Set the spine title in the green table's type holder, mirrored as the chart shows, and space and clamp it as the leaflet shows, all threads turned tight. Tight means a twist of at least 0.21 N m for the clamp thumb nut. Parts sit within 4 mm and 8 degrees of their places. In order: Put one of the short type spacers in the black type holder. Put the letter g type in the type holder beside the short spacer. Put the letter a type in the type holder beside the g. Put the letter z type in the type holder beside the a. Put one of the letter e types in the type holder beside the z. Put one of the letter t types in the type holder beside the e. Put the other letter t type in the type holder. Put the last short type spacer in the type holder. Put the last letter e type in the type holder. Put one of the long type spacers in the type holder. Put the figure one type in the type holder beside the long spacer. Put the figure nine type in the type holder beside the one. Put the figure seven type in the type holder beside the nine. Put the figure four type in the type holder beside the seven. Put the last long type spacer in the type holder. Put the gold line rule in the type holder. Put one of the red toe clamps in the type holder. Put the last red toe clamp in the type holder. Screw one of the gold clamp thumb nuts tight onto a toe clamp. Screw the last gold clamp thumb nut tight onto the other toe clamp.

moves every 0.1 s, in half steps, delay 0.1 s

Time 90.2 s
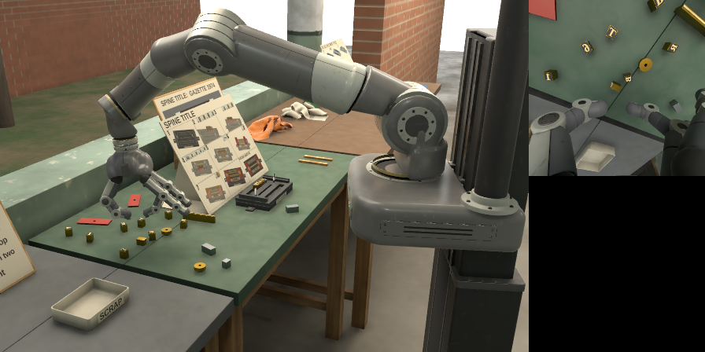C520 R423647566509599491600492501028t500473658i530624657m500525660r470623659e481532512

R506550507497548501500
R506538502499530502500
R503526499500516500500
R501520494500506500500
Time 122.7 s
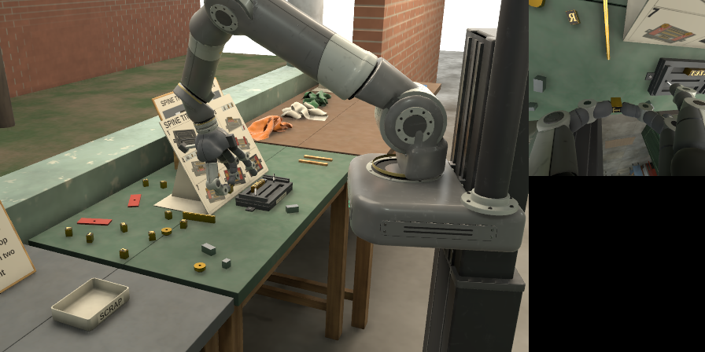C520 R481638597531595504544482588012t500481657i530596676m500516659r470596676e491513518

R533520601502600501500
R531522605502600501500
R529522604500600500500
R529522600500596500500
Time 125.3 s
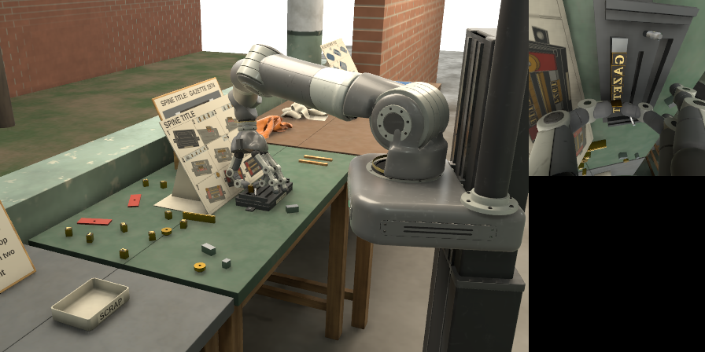C520 R493656641507595470590481460012t500481657i530596676m500516659r470596676e503555571

R506502502506500511500
R504500506
hold
R502500501
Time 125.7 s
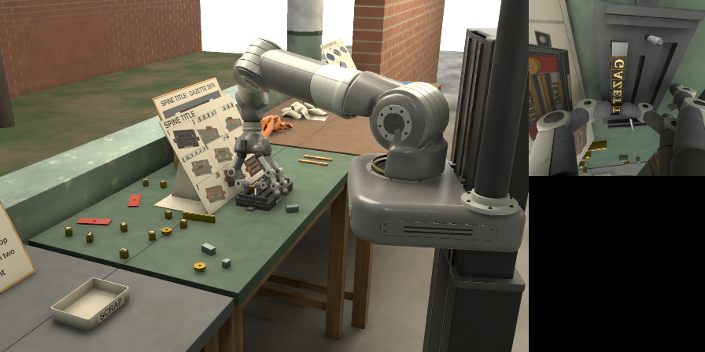C520 R494657642500596473591488460012t500481657i530596676m500516659r470596676e502552570

hold
hold
Rt500505498i500499500m500493497r500499500
Rt500502499m500498499
Rt500499500i500501500m500501500r500501500
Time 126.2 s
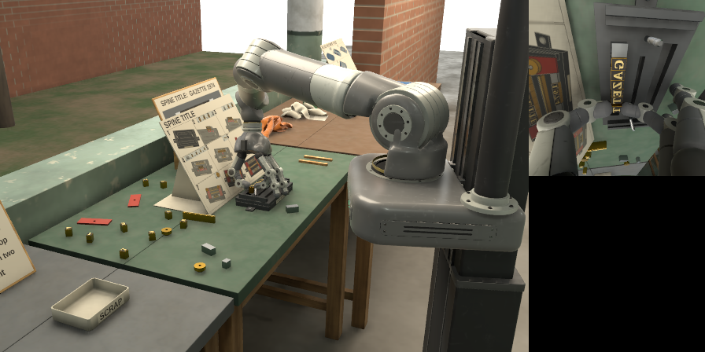C520 R494657642500596473591488460012t500481657i530595676m500516659r470595676e502552570

Rt500498500i500501500m500502500r500501500
hold
R500498500
R500494500
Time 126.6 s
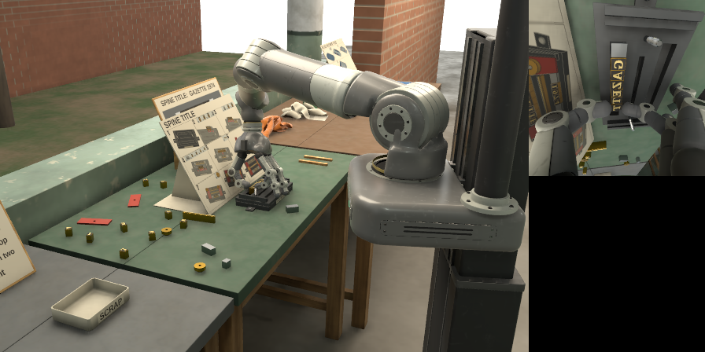C520 R494657642500596473591488460016t500479658i530596676m500518660r470596676e503552570

R500478500
R500460500
R498434499i500514492r500514492
R496412500502498501500t500499500i500517490m500501500r500519489
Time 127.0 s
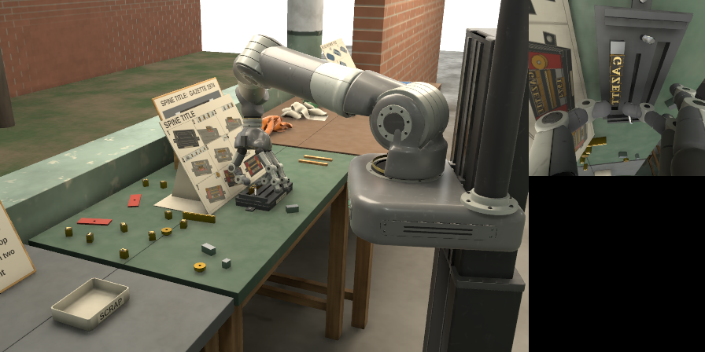C520 R494652642500596473591488460016t500479658i530596676m500518660r470596676e502548570

R493392501502496501500i500516490r500519488
R493380501501496498500i500514490r500514490e506442481
R493374501501496498500i500511492r500510492e508444482
R491374501501496498500i500509493m500501500r500507494e513446484
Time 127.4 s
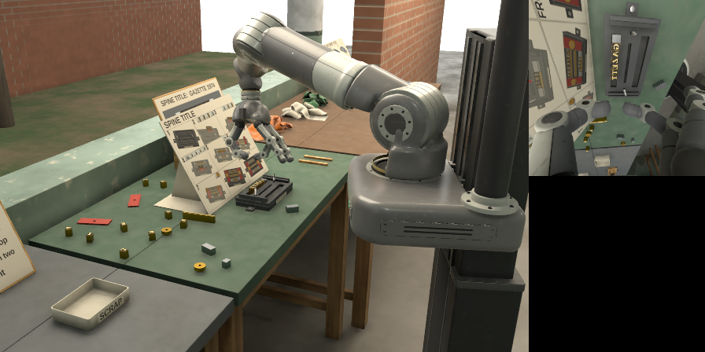C520 R492630642501597475592489461018t500478657i530615664m500519660r470617663e503535565

R491374501501496498500
R490374502503494499500
R483376504504490500500
R472380503507486499500t500499500i500501499
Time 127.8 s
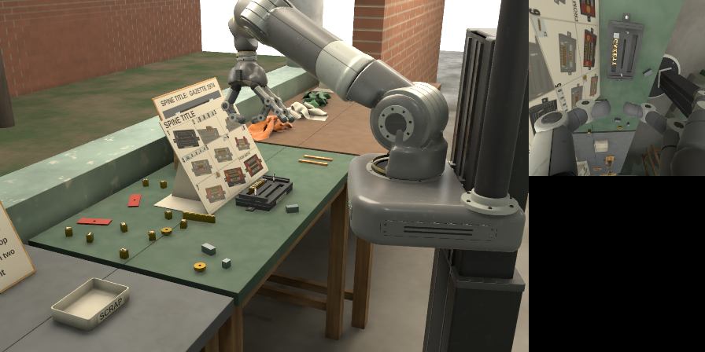C520 R490602643502597477593490464019t500478657i530624658m500520660r470624657e506523561

R449392506514476497500
R424408511522466499500
R400440514530454500500
R384472517536446502500
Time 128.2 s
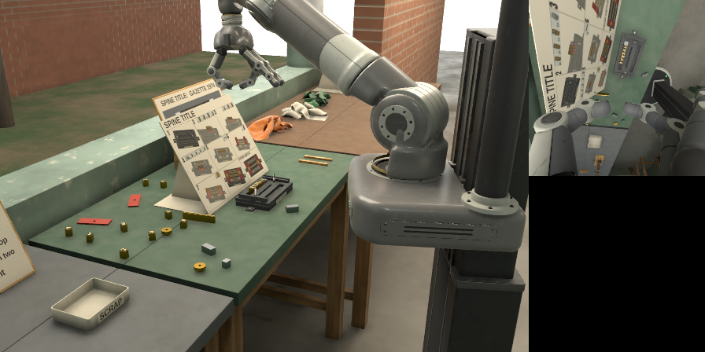C520 R480577644506599490598492480019t500478657i530625657m500520660r470624657e508516559

R379494518538446508500
R385506518538448514500
R406514516533456514500
R426520514525466513500
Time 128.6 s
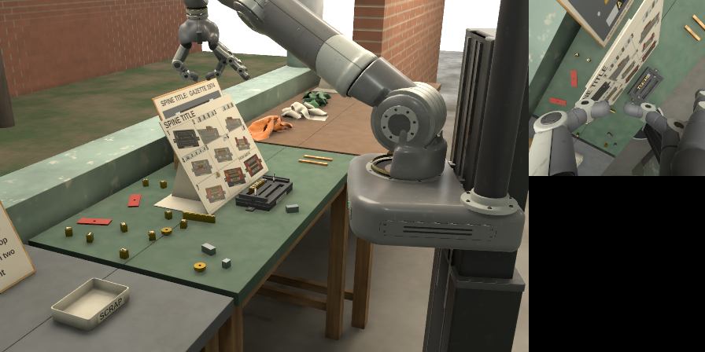C520 R455574649499598518598497519019t500477657i530625657m500520660r470624657e502516551

R455518509516480509500
R479512504508492506500
R493506501
hold
